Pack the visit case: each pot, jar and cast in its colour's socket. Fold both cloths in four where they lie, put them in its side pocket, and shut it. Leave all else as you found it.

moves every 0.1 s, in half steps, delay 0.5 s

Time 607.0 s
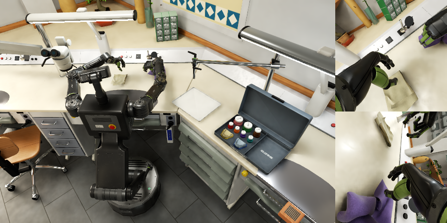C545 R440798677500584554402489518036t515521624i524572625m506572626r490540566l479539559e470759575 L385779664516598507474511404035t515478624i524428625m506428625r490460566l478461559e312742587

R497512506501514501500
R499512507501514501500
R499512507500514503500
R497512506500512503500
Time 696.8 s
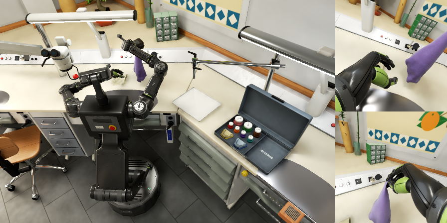C545 R428722650489582556574470560000t517554619i525558626m505543619r490543556l478542551e474720568 L392772628577557528534500406030t515476624i524431625m506431625r490460566l479461560e291767576

R501498499
hold
hold
hold
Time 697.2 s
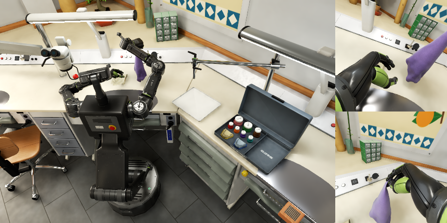C545 R429722650491583555579472555000t517554619i525558626m505543619r490543556l478542551e471719569 L392772628577557528534500406030t515476624i524431625m506431625r490460566l479461560e291767576

hold
hold
hold
hold
hold
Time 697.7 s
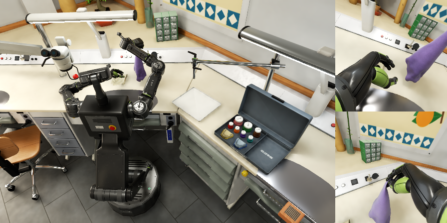C545 R429722650491583555579472555000t517554619i525558626m505543619r490543556l478542551e471719569 L392772628577557528534500406030t515476624i524431625m506431625r490460566l479461560e291767576

hold
R500498494501494499500e507496495 L499498499500502500500
R498498493501488499500 L497498500500504500500
R497498492501480496500 L496498499500506500500
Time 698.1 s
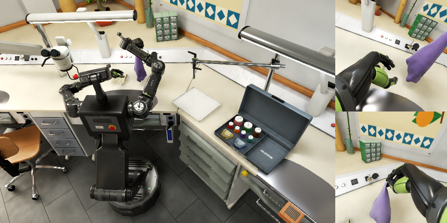C545 R429722650491583555579472555000t517554619i525558626m505543619r490543556l478542551e471719569 L392772628577557528534500406030t515476624i524431625m506431625r490460566l479461560e291767576

R495498490503472494500 L494500500501508499500
R497498489504468493500 L493500502501510499500
R497496489504468493500 L493500502500512500500
R495498490502468491500 L493498502500510500500
R494498489502468491500 L493498502501510499500
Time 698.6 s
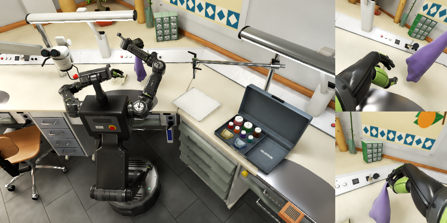C545 R428722650489583555575471560000t517554619i525558626m505543619r490543556l478542551e474720567 L391772628578557526533500405030t515476624i524431625m506431625r490460566l479461560e290767576

R494498489504468493500 L493500502501510499500
R495496490503468494500e530512484 L493500502501510499500
R495498490503466494500e527510484 L494500500499510499500
R495496490504468493500 L493500502499510499500
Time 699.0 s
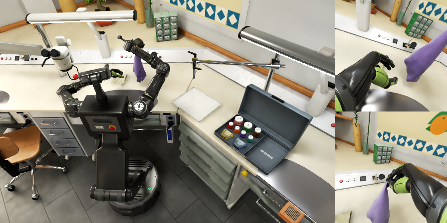C545 R427722648481583553557465574000t517554619i525558626m505543619r490543556l478542551e482723565 L390773628580557521525500403030t515476624i524431625m506431625r490460566l479461560e287767573

R494498489504468493500 L493500502501510499500
R494498489504468493500 L493498502501510499500
R495498490503468494500 L493500502500510500500e491488495
R494496492503468494500 L493500502500510500500e491488495
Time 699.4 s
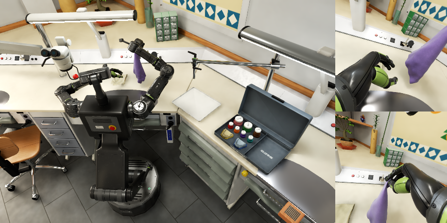C545 R425722646474583549536461585000t517554619i525557626m505543619r490543556l478542551e488725561 L388773629582556515518500402030t515476624i524431625m506431625r490460566l479461560e284766571

R495498490502468491500 L494500500501510499500e490492493
R494498489502468491500 L492500500500510497500
R494498492504468493500 L492498500499510499500
R494498492504468493500 L494498500500510500500
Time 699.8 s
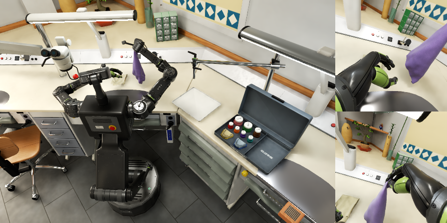C545 R423722644467584544512458590000t517554619i525557626m505544619r490543556l478542551e492728559 L387773630583555509511500401030t515476624i524431625m506431625r490460566l479461560e282765569

R495498490503468494500 L495500503501510499500
R495498488504468496500 L493500502501510499500
R495498488507468495500 L493500502500510500500
R498498487508468497500 L494498500500510500500
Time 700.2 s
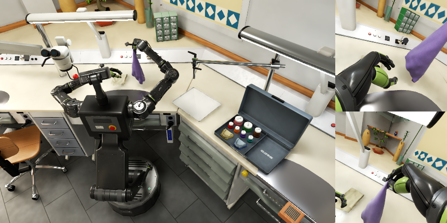C545 R422722642463585537488456589000t517554619i525557626m505544619r490543556l478542551e494731559 L385774630584554502503499400030t515476624i524431625m506431625r490460566l479461560e280763568

R498498487507468498500 L494500500501510499500
R499498486507468498500 L494500500501510499500
R496498486507468498500 L493500502499510499500
R496500486507468498500 L493498502499510499500
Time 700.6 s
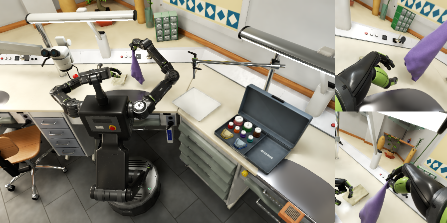C545 R420722640458586530465455582000t517555619i525557626m505544619r490543556l478542551e494734560 L384774631584554496496500400030t515476624i524431625m506431625r490460566l479461560e279763567

R496498486507468498500e487508512 L494498500501508499500
R498498487507466498500
R496498486508466497500 L500498497500502500500
R496500486507468495500
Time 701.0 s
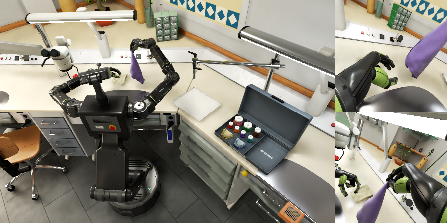C545 R420722638453585524446451569000t517555619i525557626m505544619r490543556l478542551e493738562 L383774631584553490488500401030t515476624i524431625m506431625r490460566l479461560e278762567

R496498486505468497500
R496498486507468498500
R496500486507468498500
R496498486507468498500
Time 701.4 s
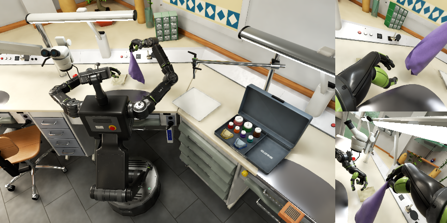C545 R419722635450585516431449551000t517555619i525557626m505544619r490543556l478542551e489740565 L382774631584553486483500401030t515476624i524431625m506431625r490460566l479461560e278763567

R496498486507468498500
R496498486507468498500
R496498486507468498500
R496498486505470497500
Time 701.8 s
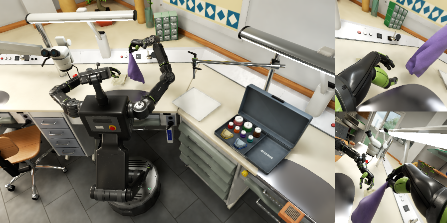C545 R418722632448585509420448530000t517555618i525557626m505544619r490543556l478542551e483740569 L382774631584553485483500401030t515476624i524431625m506431625r490460566l479461560e278763567

R498498487505476497500
R498498490504484498500
hold
hold
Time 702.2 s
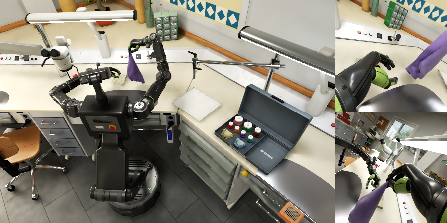C545 R417722630448586501415448508000t517555618i525557626m505544619r490543556l478542551e476737572 L382774631584553485483500401030t515476624i524431625m506431625r490460566l479461560e278763567

hold
hold
hold
R504498496
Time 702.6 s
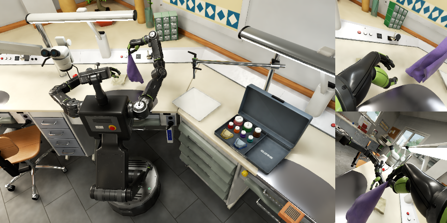C545 R416722628450586496414449493000t517555618i525557626m505544619r490543556l478542551e470734574 L382774631584553485483500401030t515476624i524431625m506431625r490460566l479461560e278763567

hold
hold
hold
hold
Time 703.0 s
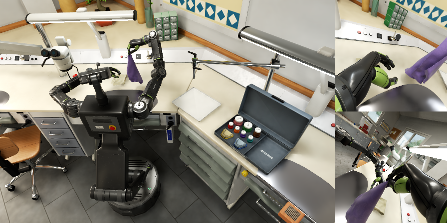C545 R417722628450586496414449493000t517555618i525557626m505544619r490543556l478542551e470734574 L382774631584553485483500401030t515476624i524431625m506431625r490460566l479461560e278763567

hold
hold
hold
hold
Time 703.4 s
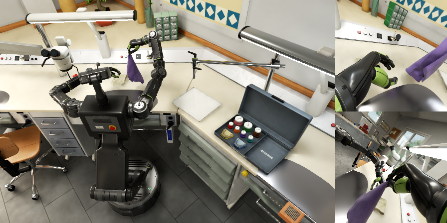C545 R417722628450586496414449493000t517555618i525557626m505544619r490543556l478542551e471734574 L382774631584553485483500401030t515476624i524431625m506431625r490460566l479461560e278763567

hold
hold
hold
hold
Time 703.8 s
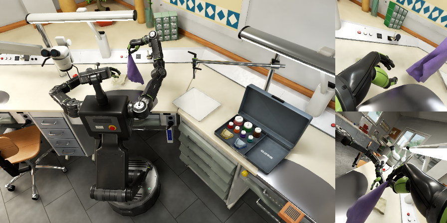C545 R417722628450586496414449493000t517555618i525557626m505544619r490543556l478542551e471734574 L382774631584553485483500401030t515476624i524431625m506431625r490460566l479461560e278763567

hold
hold
hold
hold
